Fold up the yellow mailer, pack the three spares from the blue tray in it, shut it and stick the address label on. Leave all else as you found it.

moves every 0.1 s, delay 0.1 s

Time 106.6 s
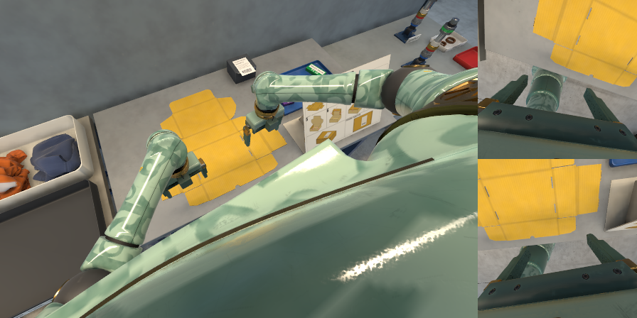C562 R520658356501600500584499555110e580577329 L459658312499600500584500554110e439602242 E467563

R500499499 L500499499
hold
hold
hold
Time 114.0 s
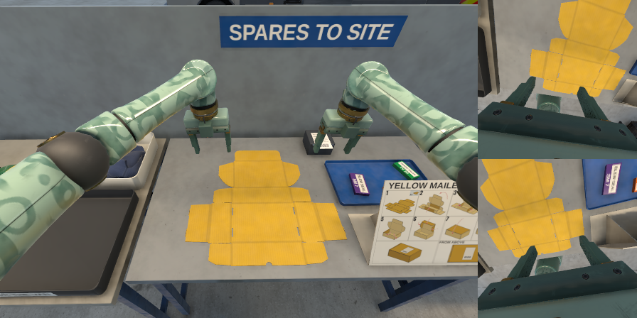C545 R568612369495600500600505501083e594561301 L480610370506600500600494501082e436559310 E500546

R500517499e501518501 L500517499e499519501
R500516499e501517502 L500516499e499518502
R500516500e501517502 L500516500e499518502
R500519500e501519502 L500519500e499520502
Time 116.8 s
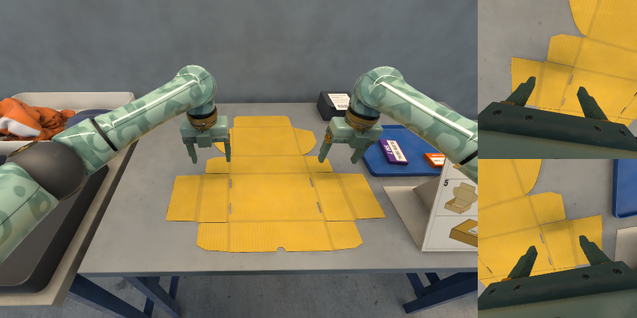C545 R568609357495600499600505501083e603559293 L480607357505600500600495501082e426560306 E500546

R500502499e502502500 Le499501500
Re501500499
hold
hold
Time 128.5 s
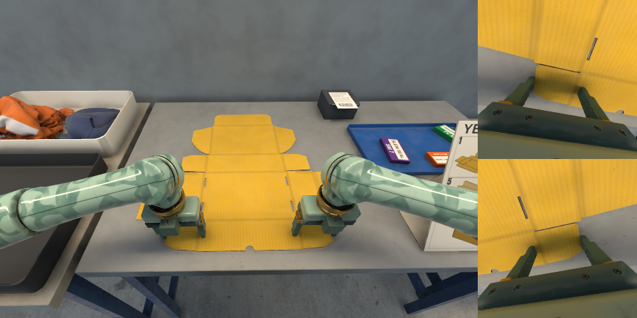C545 R545628313497600500600503501085e611571280 L465627312504600500600496501085e396574286 E500546

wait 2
R495494500 L505494499
R495488499 L506488499
R493482499 L507482499
R490479498 L509479499
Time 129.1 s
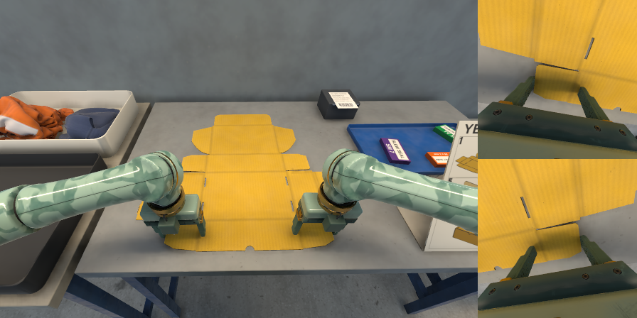C545 R545624314496600500600504502086e612568281 L466623312504600500600496501085e395572288 E500546

R486476498 L514476499
R483477498 L517476499
R486485499 L514485499500500498507
L508495499
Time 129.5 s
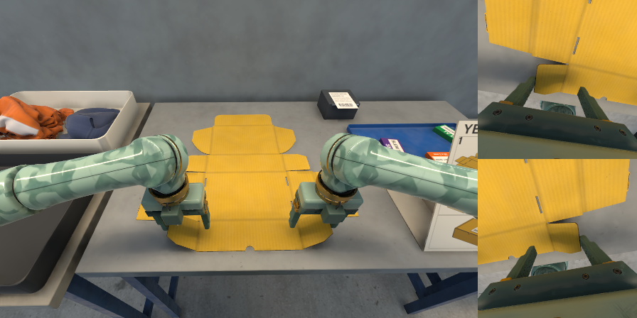C545 R541615313496600500600504502084e609564286 L470614313503600500600497502084e398566293 E500546

hold
L503501499
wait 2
R507503500500500506500 L494503500500500494500
R516507500500500509495 L486507500500500490506
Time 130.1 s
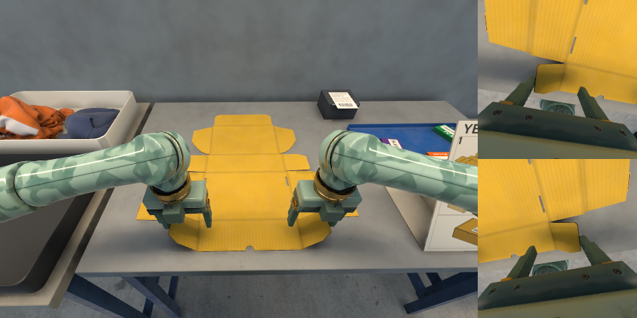C545 R541615314496600500600504502085e609564286 L470614313504600500600496502084e399566293 E500546

R519514500500500511500 L482515500500500489500
R515520500500500510500 L484520499500500491500e480519470
R508520500500500509500 L492519499500500492500
R500514500500500507500 L500514500501500493500
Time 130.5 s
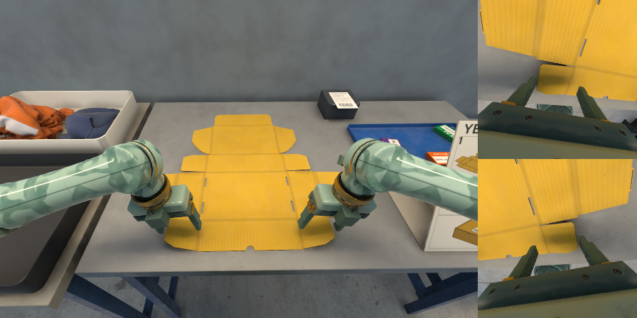C545 R548622314481598500598519501080e619568273 L464621312519598500598481501080e388574280 E500546

R492504500500500504500 L507505501501500496500
R488496499500500502495 L512496500500500499495
R486486499 L515486500
R484479499500500501487 L516479499500500499491
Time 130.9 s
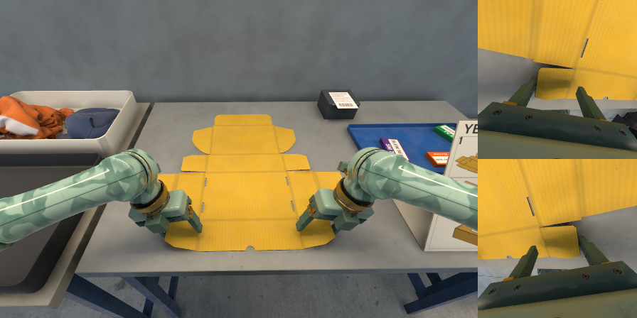C545 R545623314476597500597524502081e618569273 L466623313524597500597476501077e389576279 E500546

R478478498 L522478499
R476480499500500502491 L523480500500500497492
R473485499500500504500 L527484500500500496500
R471491499500500505490e485508512 L529491500500500495490
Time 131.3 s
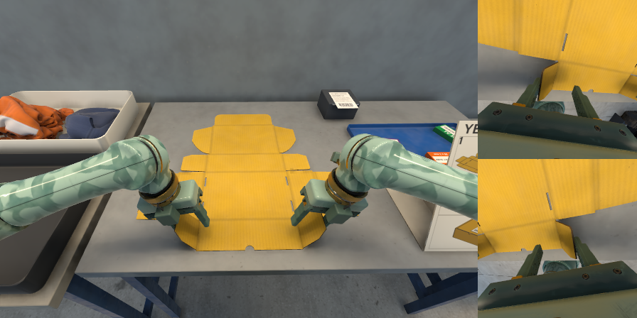C545 R536614313474597500597526501060e613567280 L475613313526597500597474501060e395572287 E500546

R473499499500500506500 L527499500500500494500
R476506499500500507490 L523507500500500493490
R481513499500500507500 L519514500500500493500
R484519499500500508500 L516519499500500493497e507524487
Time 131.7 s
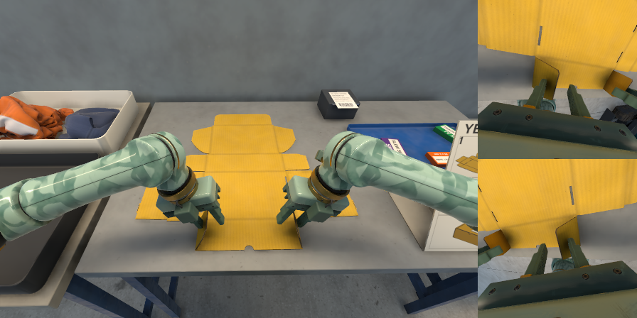C545 R527614313468595500595532501040e609571282 L485613313533595500595467501041e400575288 E500546

R488522500500500507500 L512522500501500493500
R492520500500500505500 L508521500501500494500
R495513500501500503500 L504513500
R500503500501500501497 L500502499500500500500
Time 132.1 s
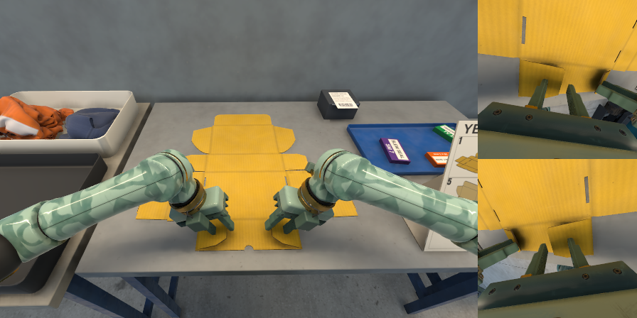C545 R521623313459591499591541501040e607579279 L490623313542591500591458501038e402585283 E500546

R507487499500500496500 L494487499500500504500
R514475499500500492504 L487475500500500508504
R521473500500500489500 L478473500500500511500
R526480500500500487514 L474479499499500513513
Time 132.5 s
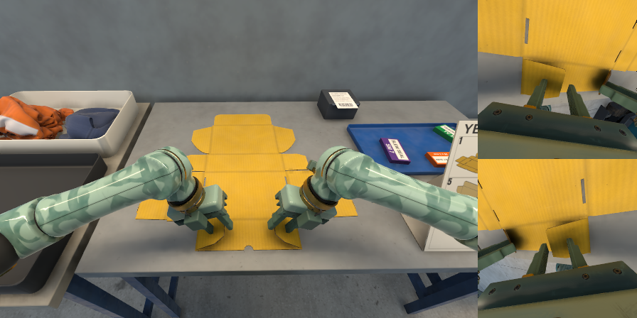C545 R525617313465594500594535502042e609572282 L487616313535594501594465501042e400577287 E500546

R526484500500500486500 L475484499499500514500
R521485502500500487512 L480485501500500513512
R514477512500500488500 L485477512500500512500
R509472525500500489504 L489471525499500510505
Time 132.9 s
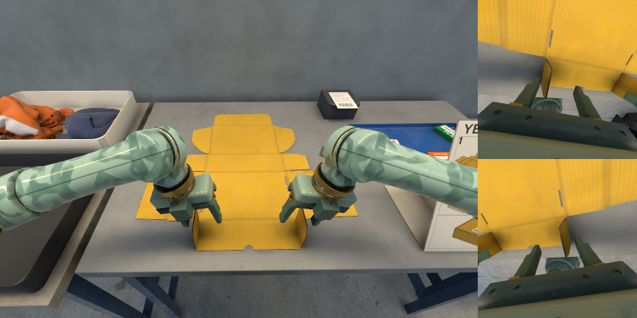C545 R534610314482598500598518502067e609562287 L477609313517598500598483501067e399566294 E500546

R509483541500500493500e485486519 L488483540499500507500e512482514
R513500552500500496504e484501512 L486501551500500504504e511500507
R515511556500500498500 L484512555e512508504
R515512557500500498504 L483513557501500501504e516507505
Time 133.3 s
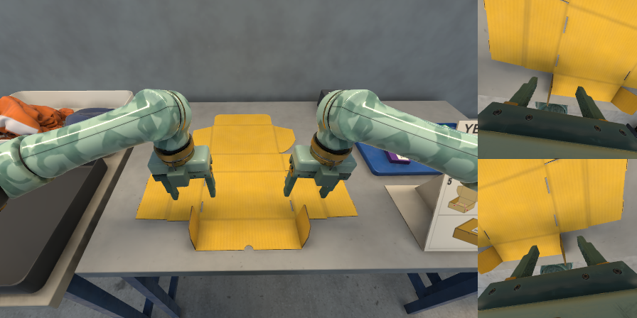C545 R539605332492600500600508501075e602559293 L472604331508600499600492501076e404562298 E500546

R515513557 L483513556501500501500e520506507
R514513556501500499503 L484514555501500502503
R514519555502500499500 L485520554
R512525551502500498500 L487526550
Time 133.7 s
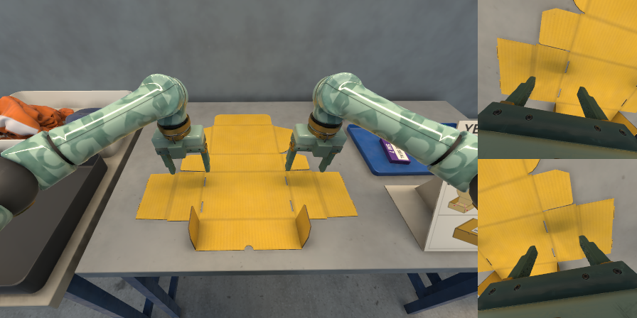C545 R545610355493600499600507502082e590562300 L465610354506600499600494501083e415563302 E500546

R507533538 L490534537
R503535525 L495536523
R501525511 L498525511502500501500
hold
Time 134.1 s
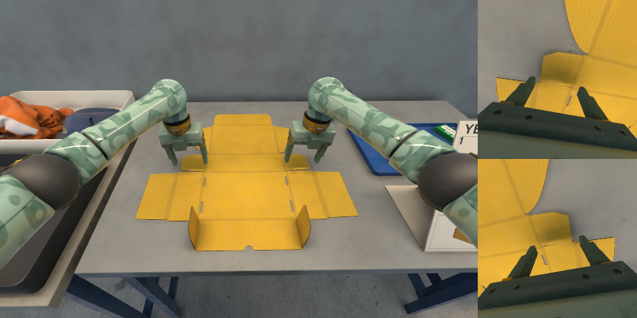C545 R548623369495600499600505502082e578564303 L462623368506600499600494501083e427566304 E500546

hold
hold
hold
hold
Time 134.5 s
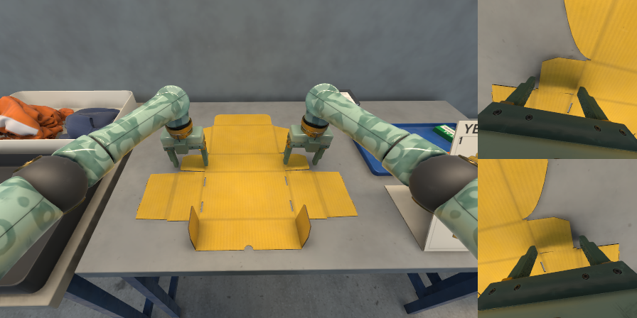C545 R548624370495600500600505502082e578565303 L462624369506600500600494501083e426566304 E500546

R500500500 L500500500
hold
hold
hold
R499502500 L499501500
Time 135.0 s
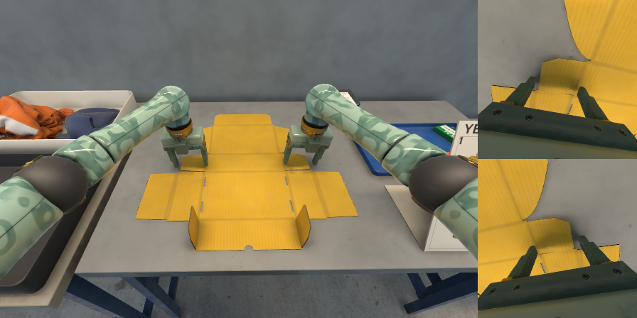C545 R548625370495600500600505502082e578565303 L462624369505600500600495501083e427566304 E500546

R498506500 L498505500
R498508499500501501500 L498508500
R498508499 L499508500
R499506499500500500500 L500506500
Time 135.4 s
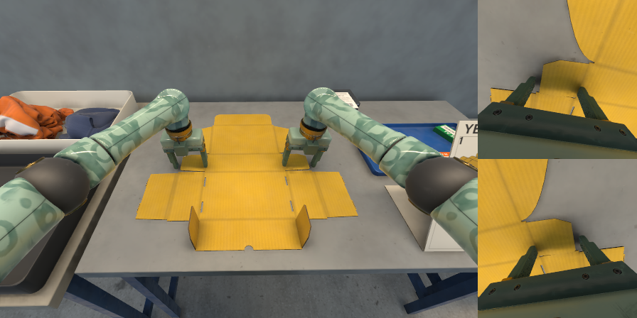C545 R547628370494600500600506501082e577566303 L461627369505600500600495501083e427567303 E500546

R499504500
R496503500 L504504499
R489502500 L511502500499500499500
R486501499 L514501500
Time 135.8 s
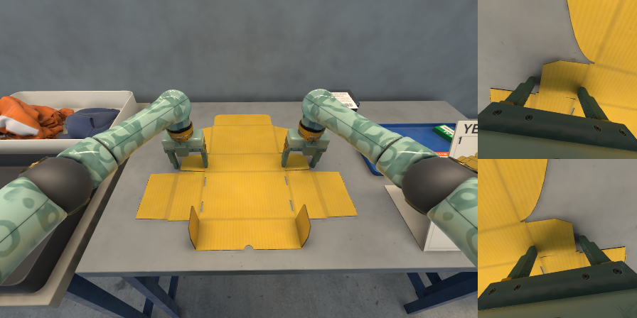C545 R547628370496600500600504501084e576566303 L461627369504600500600496501085e428567304 E500546

hold
R495500500
L505500499
hold
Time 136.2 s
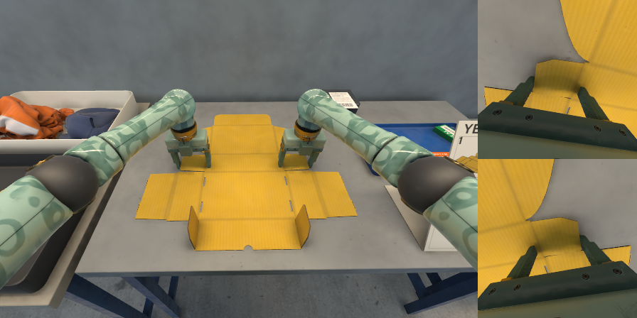C545 R544628370496600500600504501084e574566304 L464627369504600500600496502085e431566304 E500546

hold
R496496500 L505496499
R495491500 L506491499
R493484499 L507484500
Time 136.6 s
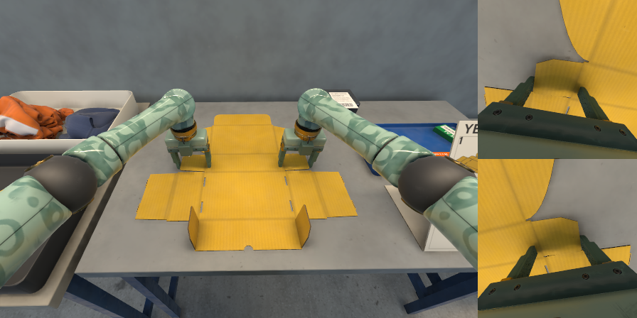C545 R544627370496600500600504501084e575565303 L464626369504600500600496501085e430566304 E500546

R491479499 L510479500
R487475499 L514475499
R484475499 L516475499
R487484499 L513484500
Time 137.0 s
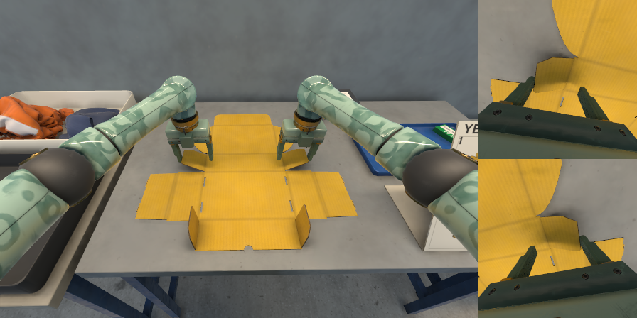C545 R541617370496600500600504501083e575562305 L468616369504600500600496501084e430562306 E500546

L507494500
hold
hold
R506501501500500505500 L492500500501500495500
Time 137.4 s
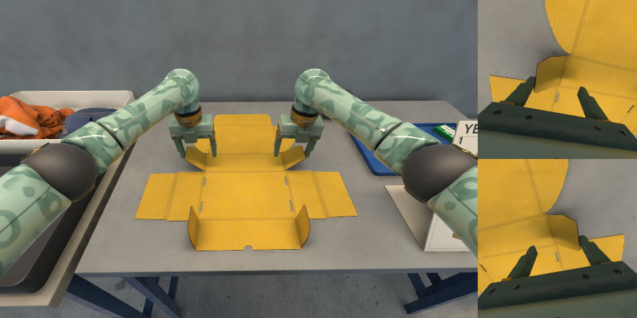C545 R539616370495600500600505501083e574561305 L469615369505600500600495501083e431561306 E500546

R514503502500500508497 L484502500501500491497
R518512501500500509500 L480512500500500490500
R515520500500500510500 L485520500500500490500
R509520500500500509500 L493520500500500491500
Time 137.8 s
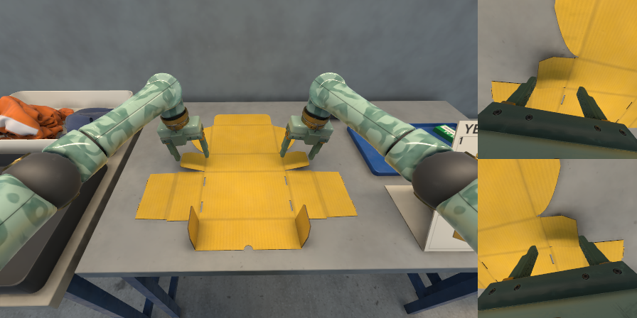C545 R545621370483598500598517501080e580565302 L463620369518598500598482501080e423566303 E500546

R501513500500500507500 L499513500501500492500
R492504499500500504500 L507504499
R487496499500500502495 L513496499500500498495
R485486499 L515486500
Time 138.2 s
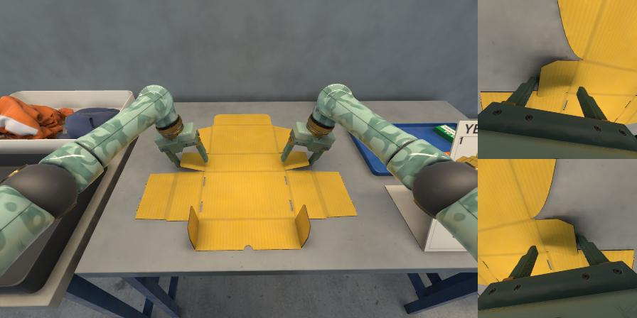C545 R544624370476597500597524501080e580567302 L464623369525597501597475501080e422568302 E500546

R484478499500500501490 L516478500500500500490
R478477499 L521477499500500499500
R476479499500500502491 L523479499500500498492
R473484499500500504500 L527484500500500496500
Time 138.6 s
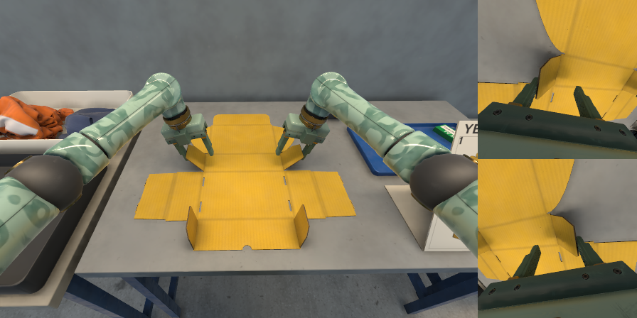C545 R537616370475597500597525501061e578564303 L471615369525597500597475501061e425565303 E500546

R472491499500500505490 L529490500500500495490
R473499499500500506500 L528499500500500494500
R477507499500500507490 L523507500500500493490
R481514499500500507500 L518514499500500493500
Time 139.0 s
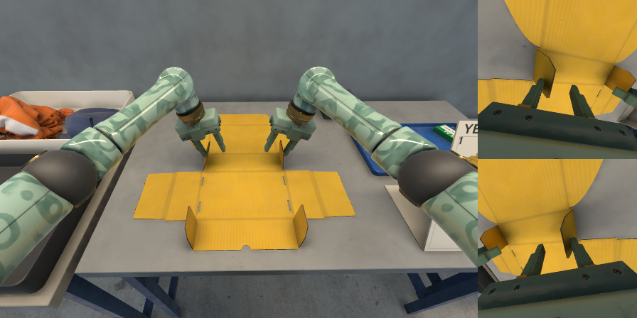C545 R525614370467594499594533501040e572564304 L483613370534594500594466501041e432565305 E500546

R485518499500500507500 L515518499501500493500
R488522499500500506500 L512521500501500493500
R491521499500500505500 L509521500500500495500
R495513500 L505513500500500497500
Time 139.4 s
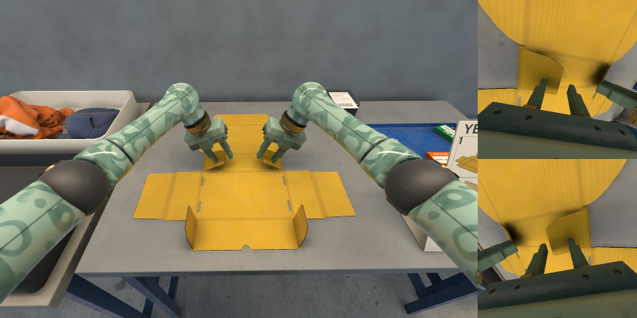C545 R519622370459591499591541501040e569569303 L489621370542591500591458501041e435569303 E500546

R500502500501500501497 L500502499500500500497
R507487500501500497500 L493487499500500504500
R514475500500500493500 L487475500500500507504
R522473500500500489500 L478473499500500511500
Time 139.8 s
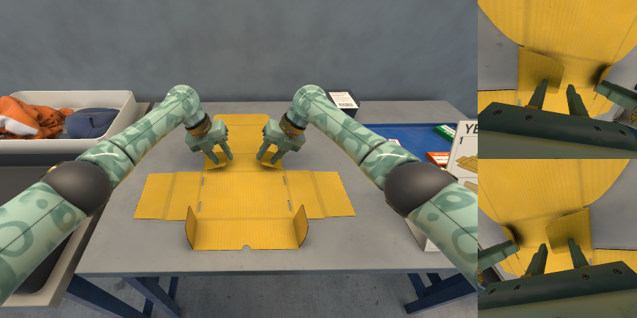C545 R521620370461592500592539501040e570569303 L487619370540592500592460501038e435568303 E500546

R526479499500500486515 L473479499500500513515
R525485499500500486500 L475485499500500513500
R521485499500500488523 L479485498500500513513
R524477493500500489500 L476478492499500512500
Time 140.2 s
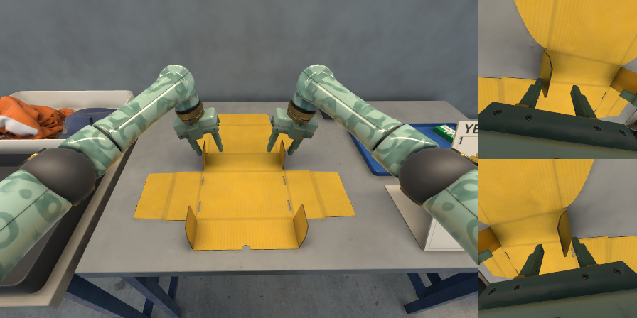C545 R532611370480598500598520501068e574561305 L476610369520598501598480501068e430562305 E500546

R530471484500500489506 L470471484499500511506e472485500
R541482476500500492500 L460482475500500507500
R550500470500500496505 L451500469500500504505
R556511468499500498500 L445511466499500502500
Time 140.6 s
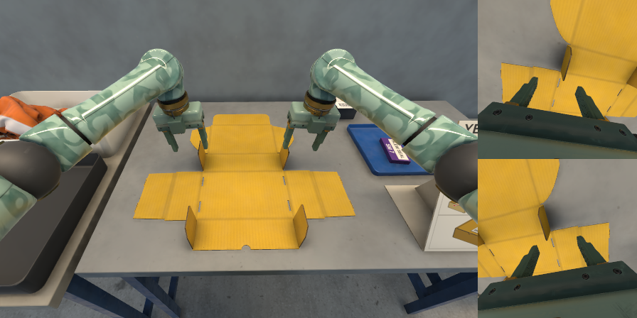C545 R548604361492600501600508501079e590560300 L460603361509600501600491501079e413560302 E500546

R555514467499500498503 L445515466499500502503
R548524468 L453524467
R537536470499500499500 L464535469499500501500
R521545477 L480544475
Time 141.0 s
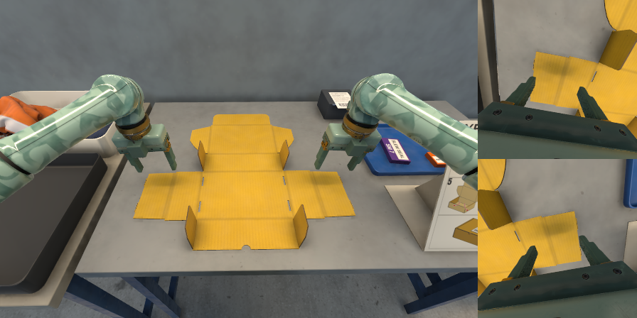C545 R566612350494600501600506501082e605563290 L442611349507600501600493501082e396564293 E500546

R508543484 L492544483
R501528491 L498529491
R500510496 L500511496
hold
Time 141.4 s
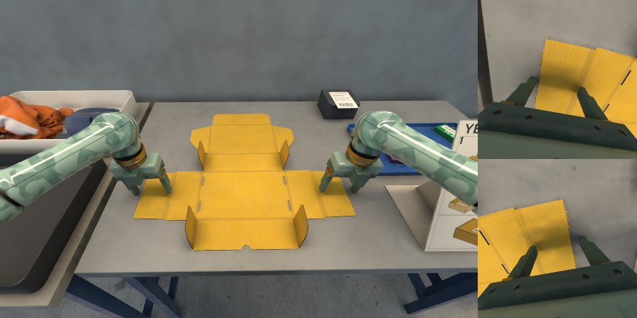C545 R570626344494600500600506501082e610570282 L439625343507600500600493501082e391572284 E500546

hold
R500500500
hold
R498502500 L499501500500501501500
R496505499 L497504501
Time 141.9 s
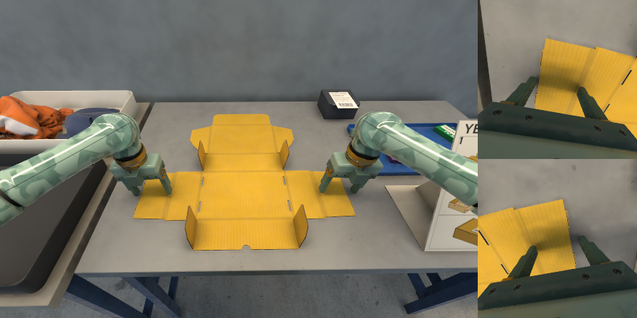C545 R570626344494600500600506501082e610570282 L439626343507600500600493501082e391572284 E500546

R496507499 L497506501499500501500
R498504500 L498504500499500501500
R494503500500500500500 L503503500
R487502499 L510502500
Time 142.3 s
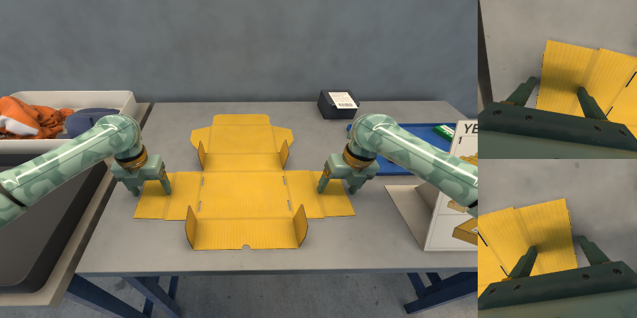C545 R569628344495600500600505501083e609571283 L438627343505600500600495501082e392572285 E500546

R484501499 L513501500
R491500500 L510501500
hold
hold
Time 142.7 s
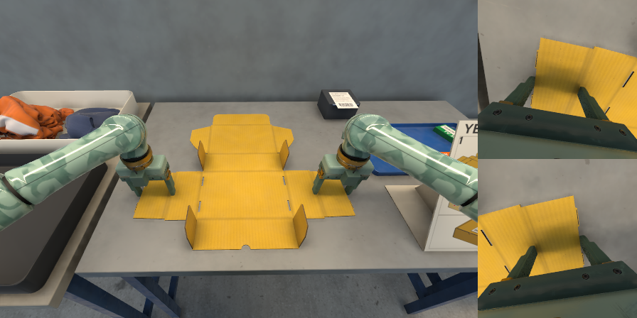C545 R565628344496600500600504501084e607571284 L440627343503600499600497501085e394572286 E500546

R496494500 L505494500
R495488500 L506487500
R493481499 L507480500
R490477498 L510476499
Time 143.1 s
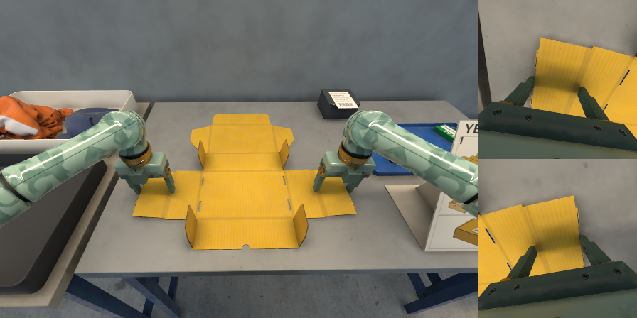C545 R565624344496600500600504501085e608569284 L441623343503600499600497501085e393570287 E500546

R487475499 L514476498
R485477500 L516478499
R482480499 L519480500
R484484499500499502500 L517483500
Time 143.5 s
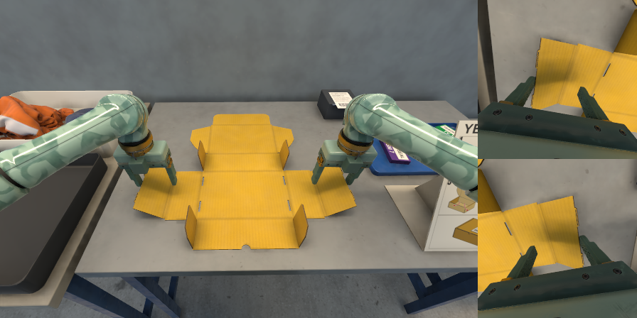C545 R560614344496600500600504501084e607564288 L446613343504600500600496501084e395565291 E500546

R500495499500499506500 L500495499500501494500
R517506500500500509500 L482507499501500491500
R525519500500500510500 L475519499501500490500
R521526500500500510500 L479525499500500490500
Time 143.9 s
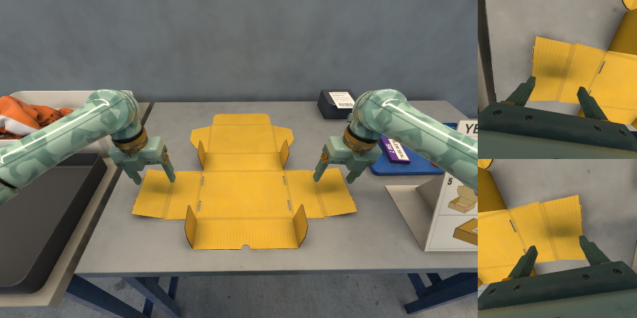C545 R565616344486599500599514501082e611566284 L441615343513599500599487501082e390567286 E500546

R511525500500500508500 L489525499500500492500
R501519500500500506500 L499520500500500494500
R492507500 L508508500
R485497499 L515497500
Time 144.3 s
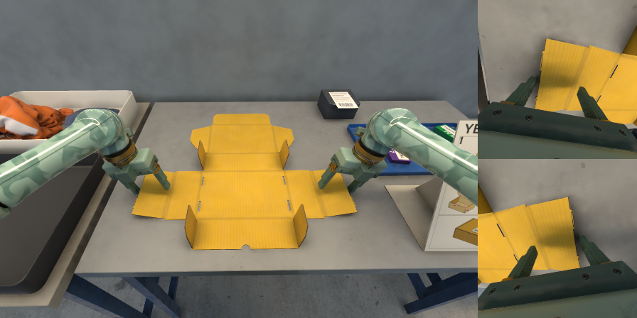C545 R566624344478597499597522501082e612570280 L440623343522598499598478501082e389572282 E500546

R482486499 L518485500
R479478499 L521478499
R472477499 L528478499
R469484499 L530484500e513499511
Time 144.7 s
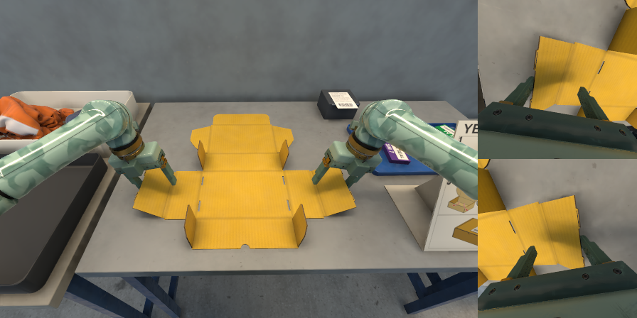C545 R559616344479598500598521501083e610567284 L447616344520598500598480501083e392569287 E500546

R474496499 L526496499500500499500
R478508498500500500500 L522508499500500501500
R483519498500500498500 L517519499500500502500
R486523500500500496500 L514523500500500503500
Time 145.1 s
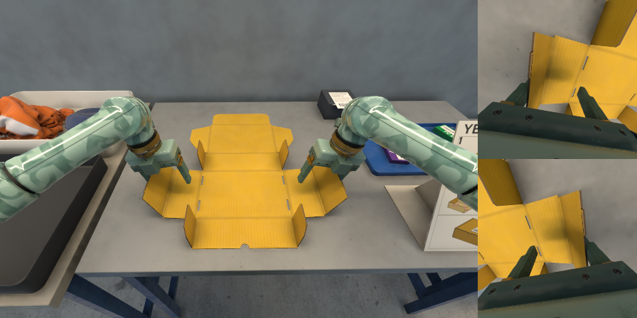C545 R550619344480598500598520501083e605569287 L456618343519598500598481501083e397571290 E500546

R487520500500500495500e485513505 L513521499500500504500
R488515499500500496500 L511515499500500505500
R492508499500500497500 L508508499
hold
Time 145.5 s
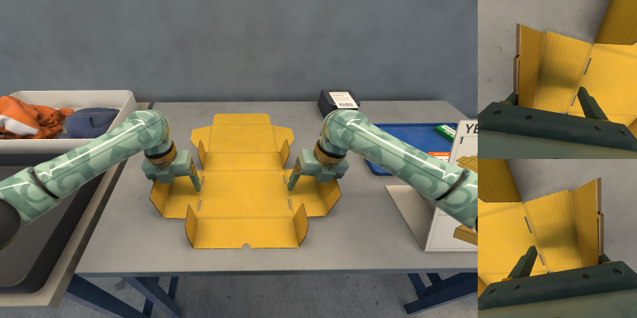C545 R546625344487599500599513501084e600573289 L460624343513599500599487501084e402574291 E500546

hold
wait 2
R496499499 L504498499
R496494499 L505493499
R495487499 L505487499
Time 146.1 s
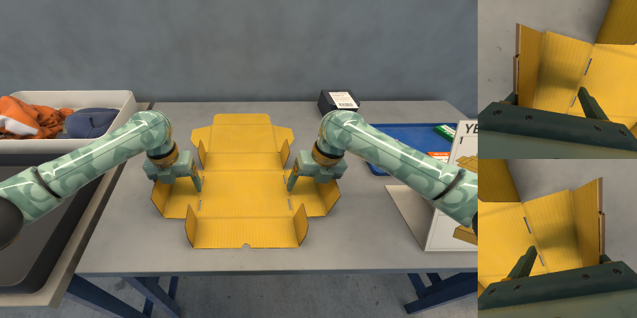C545 R546624344487599500599513501084e600572289 L460623343512599500599488501085e402573291 E500546

R493482499 L507482499
R491480499 L509479500
R488479499 L513478500
R485479499 L516478500
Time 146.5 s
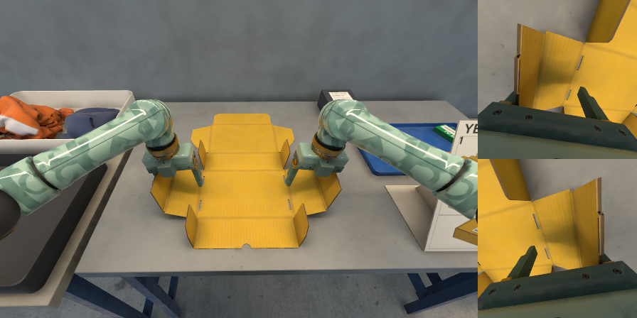C545 R543617344487599500599513501083e600568292 L463616343513599500599487501084e403569294 E500546

R482480499 L519480499
R480483499 L521483499
R478486499 L523486500
R477488499 L523489500
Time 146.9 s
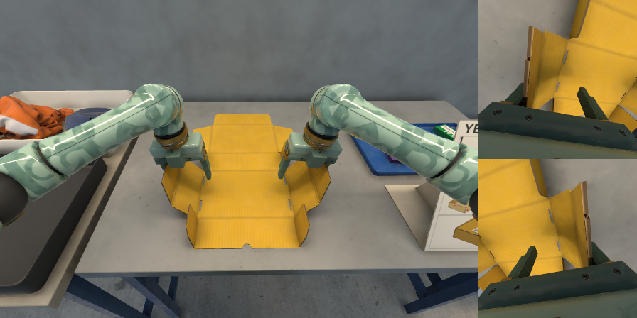C545 R536610343487599500599513501083e596564296 L471609343513599500599487501083e408565298 E500546

R485492499 L515493499
R496498500 L504497499
R511504500 L489504500
R523509500 L477509500500500500500e486509489
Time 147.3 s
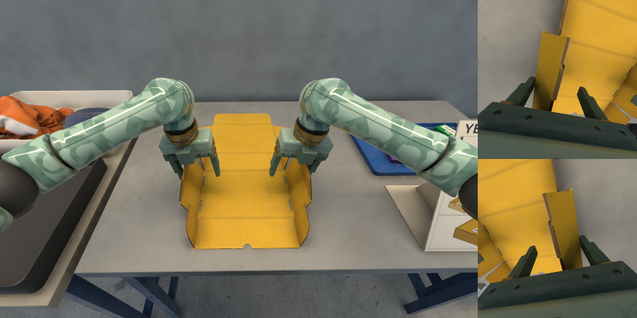C545 R532608343487599500599513501082e594563297 L474607343513599500599487501083e410564300 E500546

R534511500500500497500 L467510499500500504500
R538505500500500493500 L463505498500500507500
R525477497501500493500 L475480497500500506500
R508449494501498496503e508470506 L490454495500501504500
